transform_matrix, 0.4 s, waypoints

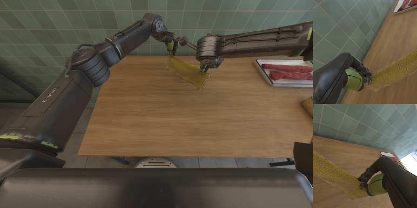R 538 -233 163, 14 -8 -99, 73 -67 15, 0, tips 11 34 125, 24 48 125, 6 51 126, -10 43 56, -22 42 51. L 672 -92 161, 7 -13 -99, -73 67 -13, 0, tips 17 -36 125, 24 -51 126, 7 -52 125, -10 -43 56, -22 -42 51. Base. Head 0 57. Camera 94 -2 545, 54 0 -84, 0 -100 0
right matrix: 0.670 0.729 0.138 0.538 0.742 -0.666 -0.077 -0.233 0.036 0.154 -0.987 0.163; gripper: 0.000; thumb: 0.011 0.034 0.125; index: 0.024 0.048 0.125; middle: 0.006 0.051 0.126; ring: -0.010 0.043 0.056; little: -0.022 0.042 0.051
left matrix: -0.676 -0.734 0.067 0.672 -0.736 0.665 -0.126 -0.092 0.048 -0.134 -0.990 0.161; gripper: 0.000; thumb: 0.017 -0.036 0.125; index: 0.024 -0.051 0.126; middle: 0.007 -0.052 0.125; ring: -0.010 -0.043 0.056; little: -0.022 -0.042 0.051
base: 0.000 0.000 0.000
head: -0.002 0.999

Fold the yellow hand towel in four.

right matrix: 0.699 0.700 0.144 0.531 0.714 -0.694 -0.090 -0.246 0.037 0.166 -0.986 0.161; thumb: 0.016 0.056 0.117; index: 0.021 0.039 0.121; middle: 0.005 0.041 0.120; ring: -0.011 0.042 0.056
left matrix: -0.702 -0.709 0.071 0.673 -0.711 0.690 -0.136 -0.109 0.047 -0.146 -0.988 0.159; thumb: 0.017 -0.057 0.117; index: 0.021 -0.041 0.122; middle: 0.006 -0.043 0.121; little: -0.021 -0.042 0.051
